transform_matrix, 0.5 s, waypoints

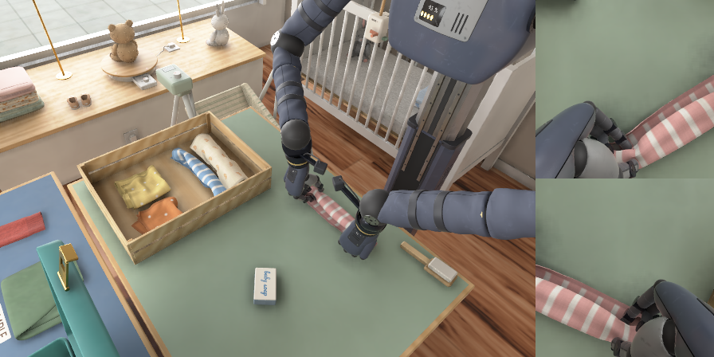R 304 -90 828, -69 22 -69, 69 -7 -72, 4, tips 15 33 124, 16 60 125, 6 44 70, -10 40 62, -22 40 55. L 316 76 828, -72 -14 -68, -69 6 72, 3, tips 15 -33 124, 16 -59 125, 6 -43 70, -10 -41 62, -21 -40 57. Base. Camera 870 332 1604, -46 -51 -72, -77 64 3
right matrix: 0.203 0.694 -0.690 0.304 0.974 -0.070 0.217 -0.090 0.102 -0.716 -0.690 0.828; gripper: 0.004; thumb: 0.015 0.033 0.124; index: 0.016 0.060 0.125; middle: 0.006 0.044 0.070; ring: -0.010 0.040 0.062; little: -0.022 0.040 0.055
left matrix: 0.056 -0.690 -0.722 0.316 -0.988 0.063 -0.138 0.076 0.141 0.721 -0.679 0.828; gripper: 0.003; thumb: 0.015 -0.033 0.124; index: 0.016 -0.059 0.125; middle: 0.006 -0.043 0.070; ring: -0.010 -0.041 0.062; little: -0.021 -0.040 0.057
base: 0.000 0.000 0.000

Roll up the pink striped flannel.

right matrix: 0.204 0.694 -0.690 0.303 0.974 -0.070 0.217 -0.090 0.103 -0.716 -0.690 0.831; gripper: 0.013; thumb: 0.015 0.028 0.124; index: 0.014 0.066 0.125; middle: 0.006 0.043 0.073; ring: -0.010 0.040 0.066; little: -0.021 0.040 0.059
left matrix: 0.057 -0.690 -0.721 0.316 -0.988 0.063 -0.138 0.076 0.140 0.721 -0.679 0.831; gripper: 0.013; thumb: 0.015 -0.027 0.125; index: 0.015 -0.066 0.125; middle: 0.006 -0.044 0.074; ring: -0.010 -0.041 0.066; little: -0.021 -0.040 0.059
base: 0.000 0.000 0.001
